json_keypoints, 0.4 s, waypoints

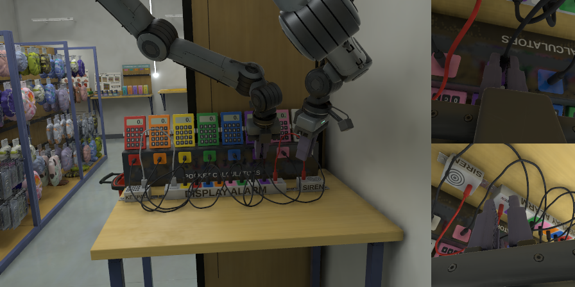R 470 -170 942, 13 35 -93, -97 -15 -19, 16. L 499 14 906, 28 37 -88, -80 60 -1, 10. Base. Camera -306 -734 1185, 62 75 -22, 76 -65 -4
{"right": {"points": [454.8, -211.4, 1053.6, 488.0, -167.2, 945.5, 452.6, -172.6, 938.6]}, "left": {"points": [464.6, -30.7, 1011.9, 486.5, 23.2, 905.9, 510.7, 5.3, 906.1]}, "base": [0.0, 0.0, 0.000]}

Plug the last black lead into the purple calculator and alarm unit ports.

{"right": {"points": [454.9, -211.2, 1053.6, 488.1, -167.0, 945.5, 452.7, -172.4, 938.6]}, "left": {"points": [472.9, -19.7, 1012.4, 498.9, 32.6, 907.1, 515.1, 20.6, 907.1]}}
